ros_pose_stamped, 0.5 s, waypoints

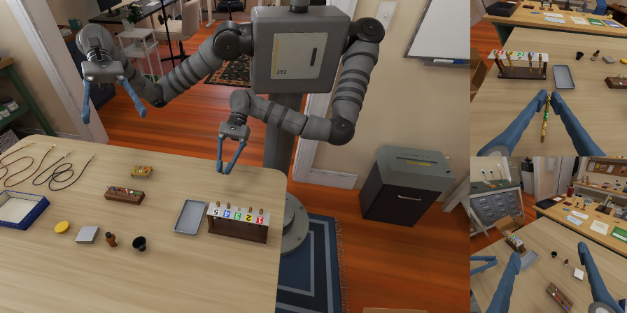R 421 -537 335, 80 36 -49, 51 -83 22, 124. L 398 -264 99, 75 -28 -60, -36 -93 -2, 8. Camera 980 -221 692, -74 0 -68, 1 100 -1
right_pose: {position: {x: 0.4212, y: -0.5372, z: 0.3353}, orientation: {x: -0.815, y: -0.284, z: -0.503, w: 0.043}}
right_gripper: {position: 0.1240}
left_pose: {position: {x: 0.3982, y: -0.2641, z: 0.0987}, orientation: {x: 0.877, y: -0.170, z: 0.443, w: 0.075}}
left_gripper: {position: 0.0083}

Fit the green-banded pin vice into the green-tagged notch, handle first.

right_pose: {position: {x: 0.4212, y: -0.5371, z: 0.3353}, orientation: {x: -0.815, y: -0.284, z: -0.503, w: 0.043}}
left_pose: {position: {x: 0.4998, y: -0.2167, z: 0.1373}, orientation: {x: 0.733, y: -0.093, z: 0.668, w: 0.084}}
left_gripper: {position: 0.0000}
